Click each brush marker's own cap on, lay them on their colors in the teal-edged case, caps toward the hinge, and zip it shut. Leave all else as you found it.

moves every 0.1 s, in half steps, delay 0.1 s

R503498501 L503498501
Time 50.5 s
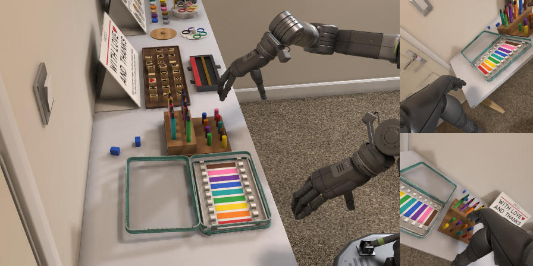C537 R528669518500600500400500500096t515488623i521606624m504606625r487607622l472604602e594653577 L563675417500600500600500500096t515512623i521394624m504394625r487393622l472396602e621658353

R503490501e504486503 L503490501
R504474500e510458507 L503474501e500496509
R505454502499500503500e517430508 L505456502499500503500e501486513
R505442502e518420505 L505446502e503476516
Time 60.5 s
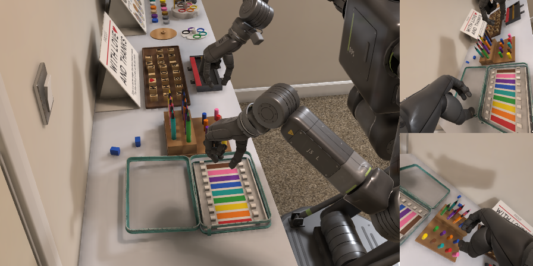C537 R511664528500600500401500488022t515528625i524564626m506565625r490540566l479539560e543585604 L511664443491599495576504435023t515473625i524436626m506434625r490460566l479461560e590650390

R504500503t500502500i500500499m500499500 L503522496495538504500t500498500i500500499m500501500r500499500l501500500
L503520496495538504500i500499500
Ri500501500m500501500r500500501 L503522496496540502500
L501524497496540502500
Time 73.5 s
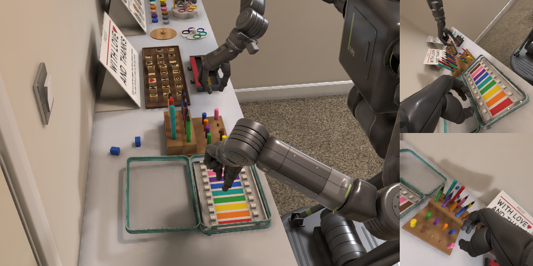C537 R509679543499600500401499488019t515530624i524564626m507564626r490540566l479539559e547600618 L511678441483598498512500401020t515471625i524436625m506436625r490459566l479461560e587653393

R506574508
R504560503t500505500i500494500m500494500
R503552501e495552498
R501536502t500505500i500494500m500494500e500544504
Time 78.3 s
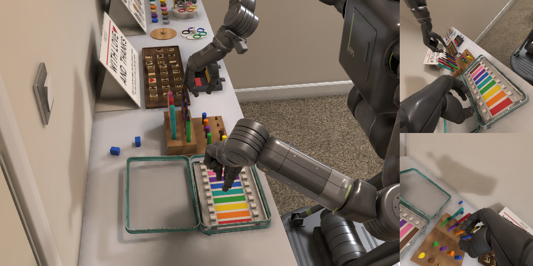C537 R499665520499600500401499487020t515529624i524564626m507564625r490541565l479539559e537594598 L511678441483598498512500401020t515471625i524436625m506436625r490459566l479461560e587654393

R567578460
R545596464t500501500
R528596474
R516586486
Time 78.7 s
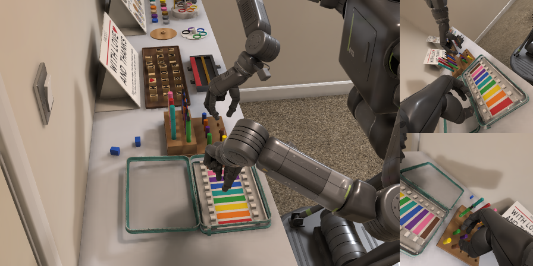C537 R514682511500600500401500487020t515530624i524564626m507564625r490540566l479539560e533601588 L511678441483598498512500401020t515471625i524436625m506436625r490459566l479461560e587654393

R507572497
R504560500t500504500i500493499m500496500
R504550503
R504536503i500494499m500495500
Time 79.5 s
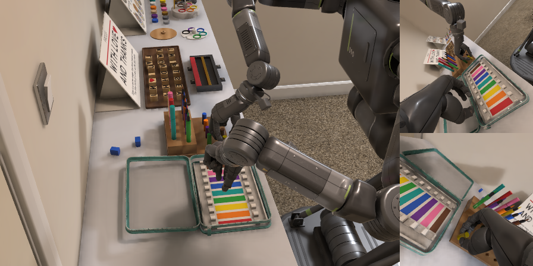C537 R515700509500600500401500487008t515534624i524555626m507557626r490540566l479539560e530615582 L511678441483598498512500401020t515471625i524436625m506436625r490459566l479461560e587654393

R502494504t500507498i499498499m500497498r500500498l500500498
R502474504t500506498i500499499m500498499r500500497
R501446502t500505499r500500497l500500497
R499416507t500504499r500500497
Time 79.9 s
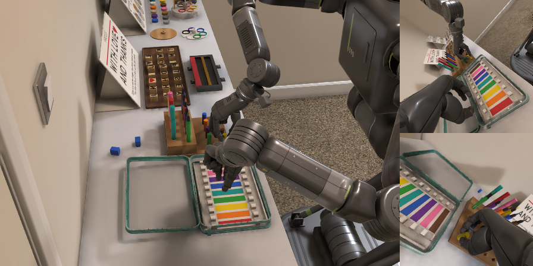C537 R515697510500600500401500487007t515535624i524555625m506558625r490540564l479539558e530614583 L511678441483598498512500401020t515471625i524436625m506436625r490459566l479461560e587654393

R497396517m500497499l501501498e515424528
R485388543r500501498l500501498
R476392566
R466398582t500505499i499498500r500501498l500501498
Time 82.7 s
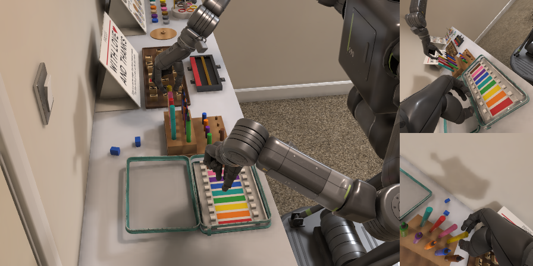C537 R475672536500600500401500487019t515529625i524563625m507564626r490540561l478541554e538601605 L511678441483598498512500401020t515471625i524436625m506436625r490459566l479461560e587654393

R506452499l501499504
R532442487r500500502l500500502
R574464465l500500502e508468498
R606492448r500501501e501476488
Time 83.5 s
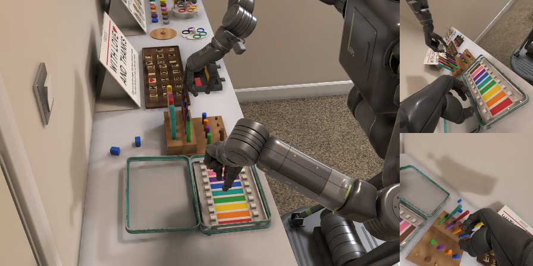C537 R500669521500600500401500487020t515529625i524563625m507564626r490540566l479539560e538594601 L511678441483598498512500401020t515471625i524436625m506436625r490459566l479461560e587654393

R524602453
R512596470
R507586488
R502572499t500507500i500495500m500494500
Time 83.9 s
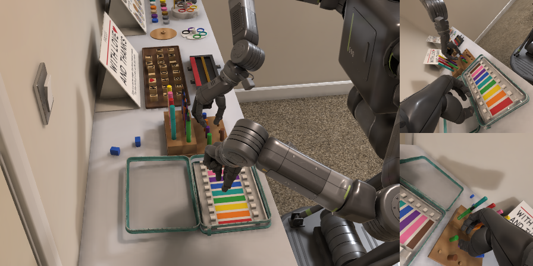C537 R504689513500600500401500487020t515529625i524563625m507564626r490540566l479539560e532606589 L511678441483598498512500401020t515471625i524436625m506436625r490459566l479461560e587654393

R501560502
R501540502t500507499i500494500m500493499
Rt500506499i500494500m500493499
Rt500502499i499499499m500498499
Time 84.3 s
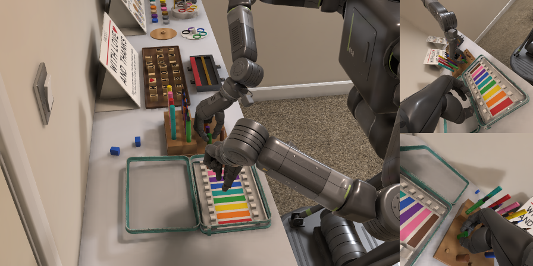C537 R504700513500600500401500487008t515535625i524558626m507557626r490540566l479539560e530614586 L511678441483598498512500401020t515471625i524436625m506436625r490459566l479461560e587654393

Rt501507498i499498499m499498499r500500499l500500499
Rt501509497m499498498r500500497l501500497
R501496502i499497499
R501478502t501507498m500497499r500500497l501501497
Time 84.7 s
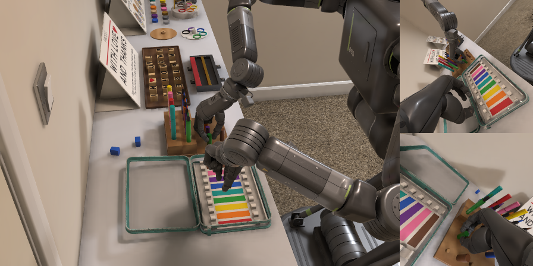C537 R504700513500600500401500487006t515537624i524558626m506557625r490540564l479539558e530615586 L511678441483598498512500401020t515471625i524436625m506436625r490459566l479461560e587654393

R501456502i499496498r500500497
R501434502i499495498l500500498
R504420503r500500497l500500498
R501404497e511438508
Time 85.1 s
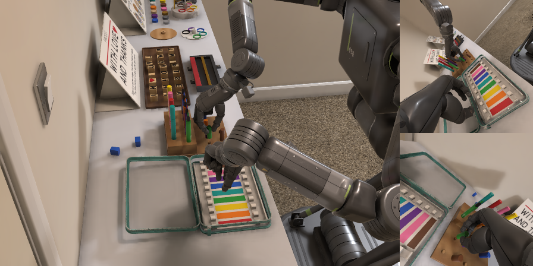C537 R504691513500600500401500487006t515537624i524558625m506557625r490540561l479540555e531610588 L511678441483598498512500401020t515471625i524436625m506436625r490459566l479461560e587654393

R499392494e514428507 Le500500500
R497384488r500501499l500501499
R491390486
R463422482
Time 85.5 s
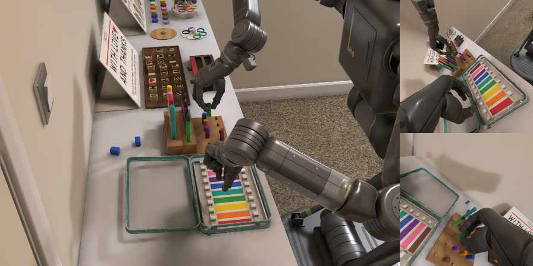C537 R504669511500600500401500487006t515537624i524558625m506557625r490541559l479540553e534597589 L511678441483598498512500401020t515471625i524436625m506436625r490459566l479461560e587654393

R434458478t500506498r500501499l500501499
R430490482
R447506490
R471508496
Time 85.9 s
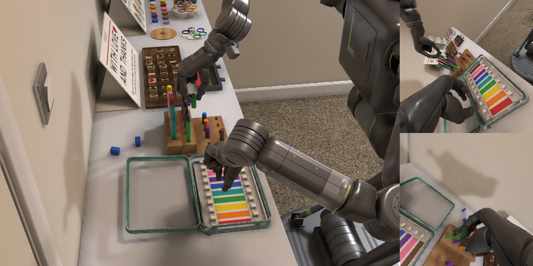C537 R492662507501600500401501487006t515536624i524558625m506557625r490542558l478542552e534593586 L511678441483598498512500401020t515471625i524436625m506436625r490459566l479461560e587654393

hold
R502498504
hold
hold
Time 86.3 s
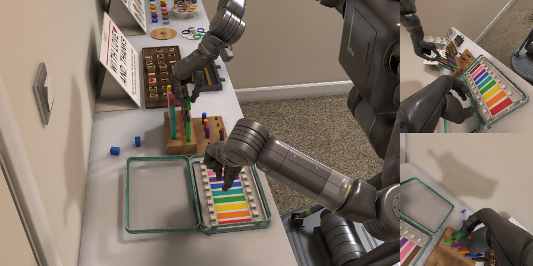C537 R489663506500600500401500487006t515536624i524558625m506557625r490542558l478542552e533595584 L511678441483598498512500401020t515471625i524436625m506436625r490459566l479461560e587654393

R501510502
R498522501t500505499i500497499m500498499
R501530502t500502500i500499500m500499500
R501530502t500499500i500501500m500501500
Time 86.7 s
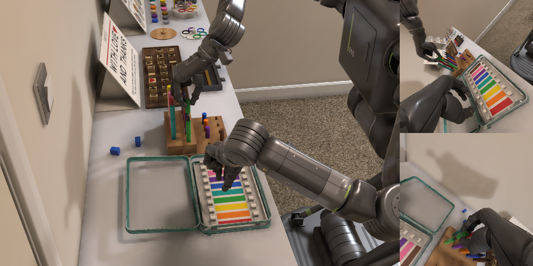C537 R489666506500600500401500487007t515536624i524558625m506557625r490542558l478542552e533596584 L511678441483598498512500401020t515471625i524436625m506436625r490459566l479461560e587654393

R503528501t500499500i500502500
R503526501t500498500i500502500m500502500
R504516503t500498500i500503500m500503500
R502504504t500496500i500504500m500505500
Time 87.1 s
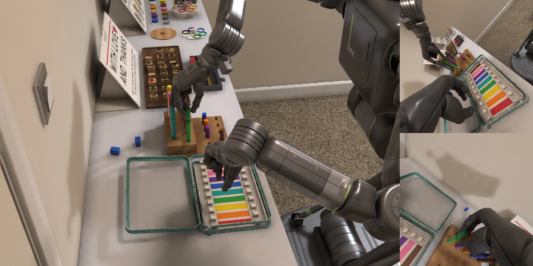C537 R489672506500600500401500487011t515534625i524560625m506559626r490542558l478542552e532599583 L511678441483598498512500401020t515471625i524436625m506436625r490459566l479461560e587654393

Ri500503500m500505500r500499502l500498502
Rm500503500r500497503l500499503
Rr500499506l500500504
R504482503t500499500l500500503
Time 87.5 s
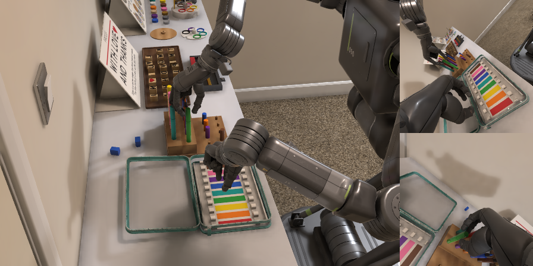C537 R489672506500600500401500487018t515531624i524564625m506564626r490539560l478540555e532600584 L511678441483598498512500401020t515471625i524436625m506436625r490459566l479461560e587654393

R504454505r500501503
R525448521498500501500r500500503l501499503
R561472551l501499503e520472557
R576520568e518492562
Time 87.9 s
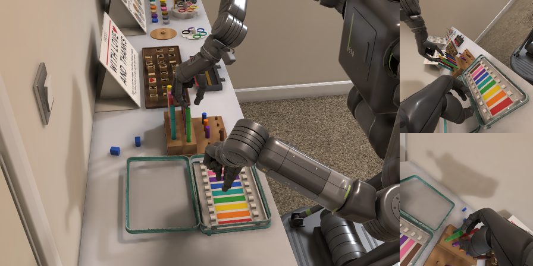C537 R492665509500600500401500487019t515530624i524564625m506564626r490540565l479540558e533596586 L511678441483598498512500401020t515471625i524436625m506436625r490459566l479461560e587654393

R561568564
R534600548
R514606531
R504598518
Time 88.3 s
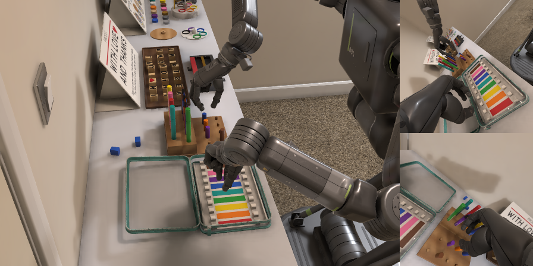C537 R503680520500600499401500487019t515530624i524564625m506564626r490540566l479539560e535600597 L511678441483598498512500401020t515471625i524436625m506436625r490459566l479461560e587654393

R502584510
R504568503t500505500i500495500m500494500
R503556501
R501538502t500505500i500494500m500494500
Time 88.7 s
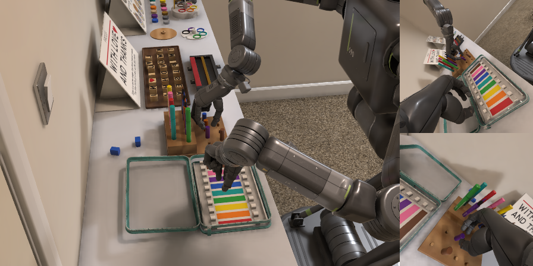C537 R503697521500600500401500487014t515532625i524561626m506561626r490540566l479539560e533611596 L511678441483598498512500401020t515471625i524436625m506436625r490459566l479461560e587654393

R501518502t500505500i500494500m500494500
Rt500503500i500494500m500494500
Rt501503499i499499499m500499499
Rt502508497i499498498m500498497r500501498l500500498
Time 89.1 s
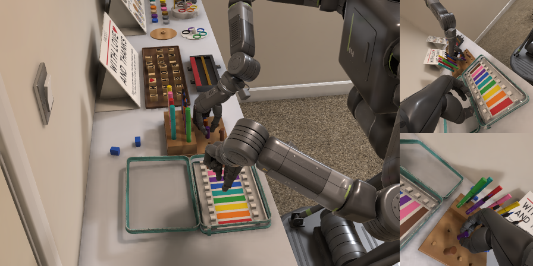C537 R503700521500600500401500487007t514534625i525556626m506555626r490540566l479539560e533615595 L511678441483598498512500401020t515471625i524436625m506436625r490459566l479461560e587654393

R503496501t502509497m500498498r500500497
R501478502t501509498i499496499m500496499l501500497
R501456502i499495499r500500497
R501434502t500507498r500500497l500500498
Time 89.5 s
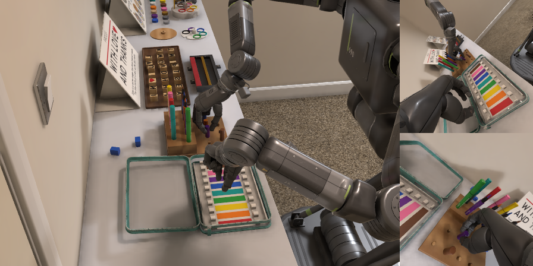C537 R503699521500600500401500487006t515536624i524558625m506556625r491540564l479539557e533614595 L511678441483598498512500401020t515471625i524436625m506436625r490459566l479461560e587654393

R503420501l500500498e510442511
R502402499r499500497l500500498
R499390494
R498386490r500501498l500501498
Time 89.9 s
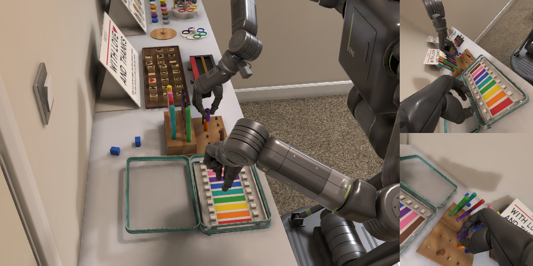C537 R503681521500600499401500487006t515536625i524557626m506556626r490540560l479539554e535603598 L511678441483598498512500401020t515471625i524436625m506436625r490459566l479461560e587654393

R490390487
R462422480
R434458478r499501499l500501499
R432492481
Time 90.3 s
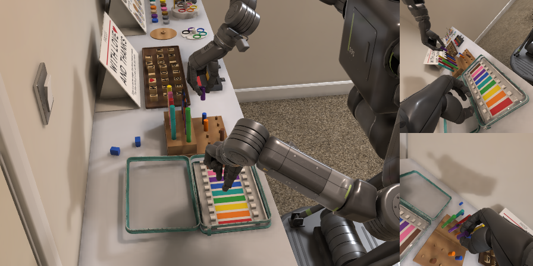C537 R498662517500600500401500487006t515536624i524557626m506556626r490541559l479540553e537593597 L511678441483598498512500401020t515471625i524436625m506436625r490459566l479461560e587654393

R446506488
R471508496
hold
hold
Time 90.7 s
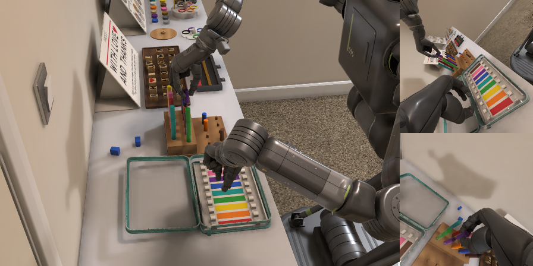C537 R488663515500600500401500487006t515536624i524557626m506556626r490541558l478541552e535595593 L511678441483598498512500401020t515471625i524436625m506436625r490459566l479461560e587654393

hold
hold
R499510503501500502500
R500522504t500506499i499496499m500497499r500501500
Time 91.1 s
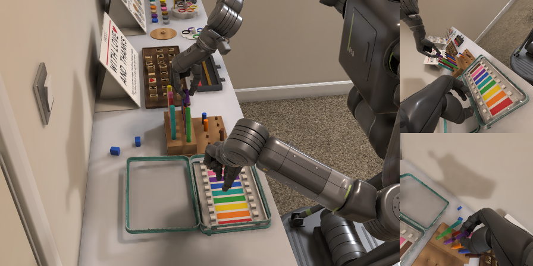C537 R488663515500600500401500487006t515536624i524557626m506556626r490541558l478541552e535595593 L511678441483598498512500401020t515471625i524436625m506436625r490459566l479461560e587654393

R502528504t500502500i500499500m500499500
R504528503t500499500i500501500m500501500r500499500
R503528501i500502500m500501500r500499500e495512494
R501526502t500498500i500502500m500502500e496508491
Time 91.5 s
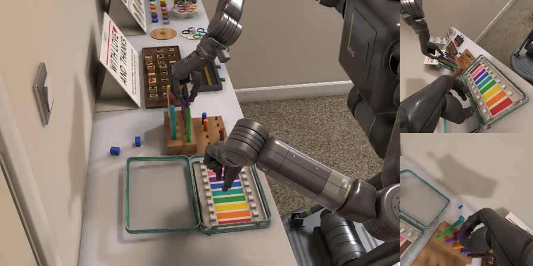C537 R488669515499600500401499487008t515534625i525558626m507557626r490541558l478541552e534597592 L511678441483598498512500401020t515471625i524436625m506436625r490459566l479461560e587654393

R501514502t500498500i500503500m500503500
Rt500495499i500505499m500507499r500500501l500500501
Rr500500502
Rt500498500i499503500r500501504l501497503
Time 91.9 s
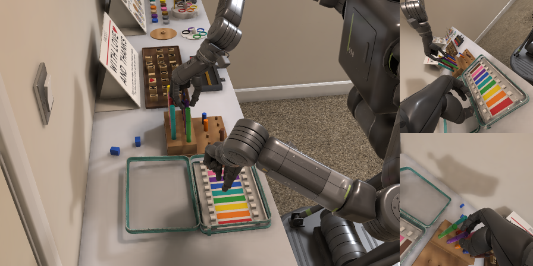C537 R488672515499600500401499487016t515531624i525562625m507562626r490541558l478541553e534598591 L511678441483598498512500401020t515471625i524436625m506436625r490459566l479461560e587654393

Rm500501500r500500504l501498504
R504482503r500500504
R504454505r500500502l500500502
R526450523r500500502l500500502
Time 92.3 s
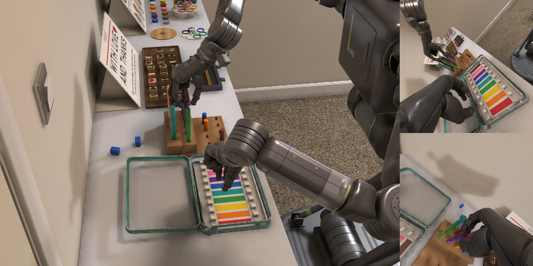C537 R488670515499600500401499487020t515530625i524564626m507564625r490541563l479539557e534598591 L511678441483598498512500401020t515471625i524436625m506436625r490459566l479461560e587654393

R561476551499500498500
R575522566l500500502
R559568565r500499501
R534598548
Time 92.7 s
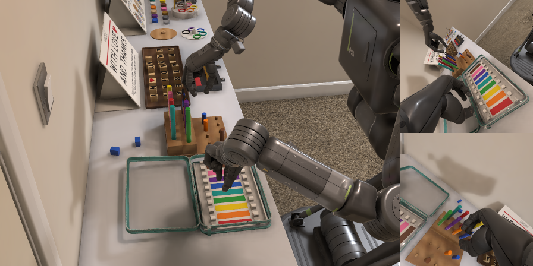C537 R499669525499600499401499487020t515530625i524564626m507564625r490541565l478539559e538595601 L511678441483598498512500401020t515471625i524436625m506436625r490459566l479461560e587654393

R514606531r500499501
R506598517
R504586509e489548490
R504570503t500506500i500494500m500495500
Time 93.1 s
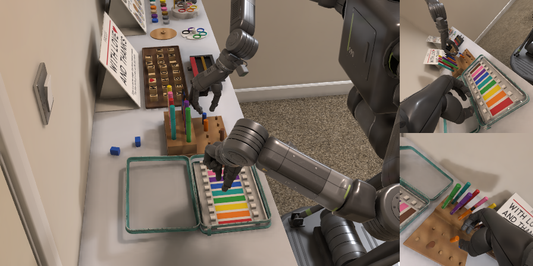C537 R502690531500600500401500487020t515530625i524564626m507564625r490540566l478539559e538607606 L511678441483598498512500401020t515471625i524436625m506436625r490459566l479461560e587654393

R503556501
R501538502t500506500i500494500m500495500
R501518502t500506500i500494500m500495500
Rt500501500i500497500m500499500
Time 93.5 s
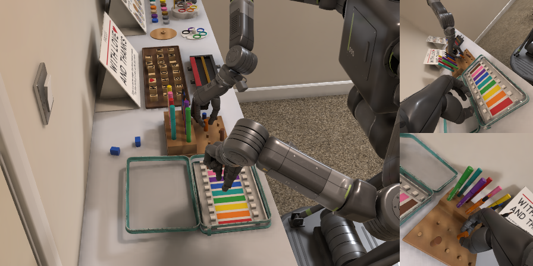C537 R502700531500600500401500487009t515535625i524558626m507559626r490540566l478539559e536614604 L511678441483598498512500401020t515471625i524436625m506436625r490459566l479461560e587654393

Rt501506498i499498499m500498499r500500499l501500499
Rt501509496i499497498m499498498r500500497l501500497
R503496501
R501478502t501509498i499494499m500496499r500500497l501500497
